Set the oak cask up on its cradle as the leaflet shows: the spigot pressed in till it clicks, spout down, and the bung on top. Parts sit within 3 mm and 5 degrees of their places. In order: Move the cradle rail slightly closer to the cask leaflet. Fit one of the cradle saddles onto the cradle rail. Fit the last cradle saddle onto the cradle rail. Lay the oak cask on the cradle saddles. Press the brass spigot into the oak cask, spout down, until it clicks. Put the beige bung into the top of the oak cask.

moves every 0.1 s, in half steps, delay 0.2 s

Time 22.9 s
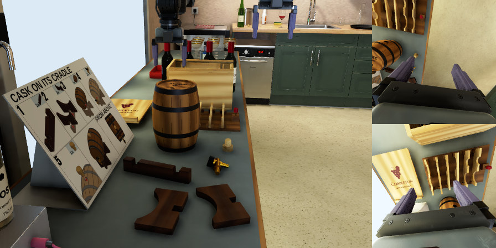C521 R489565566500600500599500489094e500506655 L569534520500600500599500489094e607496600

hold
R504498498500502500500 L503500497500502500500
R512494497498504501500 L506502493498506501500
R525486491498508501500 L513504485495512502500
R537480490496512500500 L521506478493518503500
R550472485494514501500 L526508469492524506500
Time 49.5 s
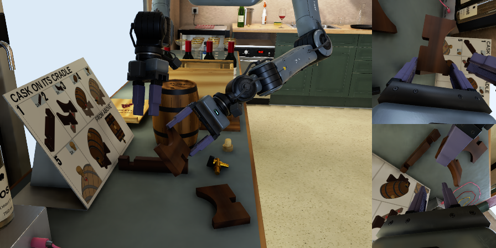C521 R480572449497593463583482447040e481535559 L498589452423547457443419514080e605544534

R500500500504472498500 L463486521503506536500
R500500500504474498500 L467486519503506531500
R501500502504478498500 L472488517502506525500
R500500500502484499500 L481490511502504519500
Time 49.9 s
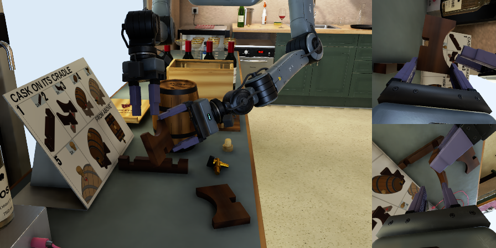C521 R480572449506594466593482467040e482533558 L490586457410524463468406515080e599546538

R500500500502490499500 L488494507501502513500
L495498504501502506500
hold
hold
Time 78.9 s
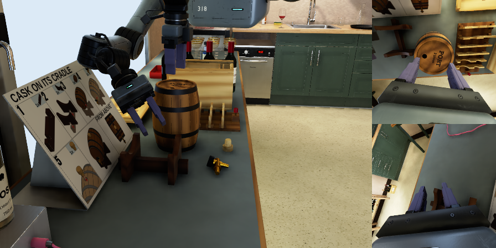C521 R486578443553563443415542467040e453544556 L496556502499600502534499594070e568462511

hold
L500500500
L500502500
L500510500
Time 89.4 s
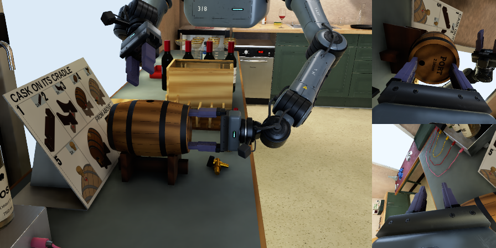C521 R480544433508551415427561530040e462552560 L505584457401501511499400501080e609541513

hold
hold
hold
hold
hold
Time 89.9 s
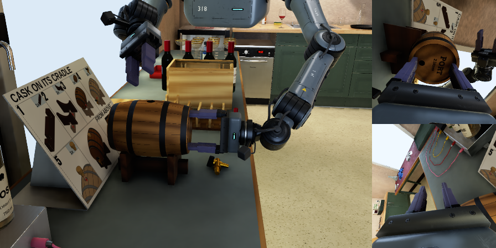C521 R480544433508551415427561530040e462552560 L505584457401500511500400501080e608542514

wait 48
L500504500501498497490
hold
hold
hold
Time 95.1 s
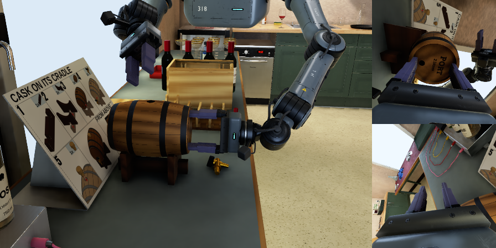C521 R480544433508551415427561530040e462552560 L505584457401500511500400500080e608542514

hold
L498502501500500500500
hold
L504500500
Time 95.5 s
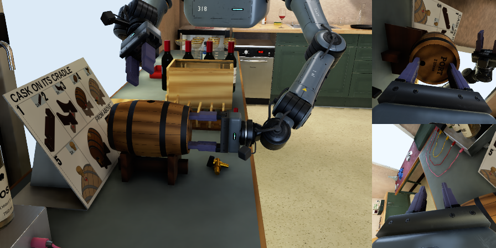C521 R480544433508551415427561530040e462552560 L505585457401501511499400500070e608542514

L511500500
R501500502499500498500 L523500498499500498500
R500500504497498497500 L534500498498502496500
R501500508492496492500 L538500501497504493500
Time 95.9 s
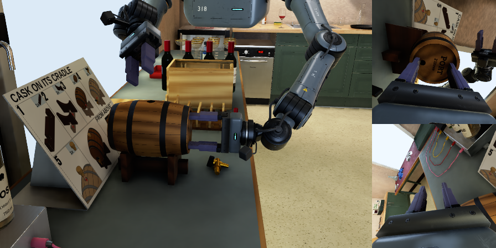C521 R480544433508551415427561530040e462552560 L506585457401500511500400500070e609542514

R499500512489494485500 L537498504493504488500
R498500516485490480500 L533498505491506484500
R500498520481488476500 L529496507489508481500
R499496522478488475500 L526496510486510478500
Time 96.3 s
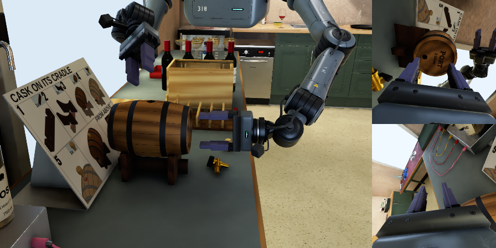C521 R480544434513546412430567525040e463555563 L514584457401506513494400503070e616539513

R498496525477488473500e515530535 L525496511486510478500
R497498523481488476500e515526530 L524498509489510481500
R500496520482490479500 L521498508490508482500
R499496513486494484500 L516498506492506486500
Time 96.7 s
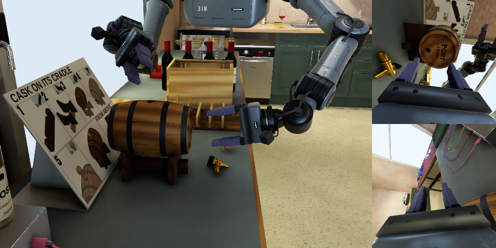C521 R479543439529528408444582507040e465562570 L520584459404523518479403514070e623531511

R500500509493496490500 L511498504496504491500
R498500505496498495500
L500500500
R500500500
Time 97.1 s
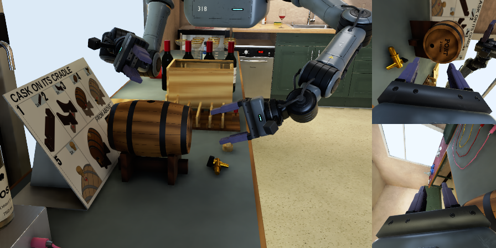C521 R479542443537514408454589496040e466565574 L524583461408534520470407520070e626525509

hold
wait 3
R503502501
hold
hold
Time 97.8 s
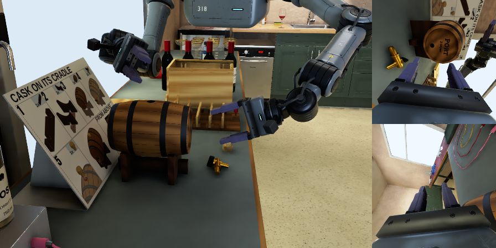C521 R479542443537513408454589495040e466565574 L524583461408535521469407521070e626525509

hold
B500503503
B498513513
R502500499 B495525525
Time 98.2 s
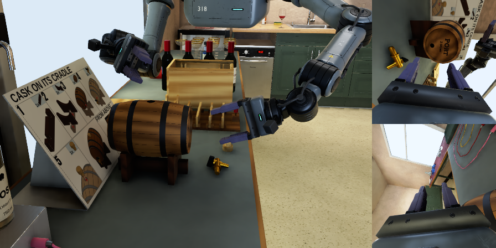C521 R479542443537513408454589495040e467565575 L524583461408535520470407520070e626525509

B494530531
B495524525
hold
hold
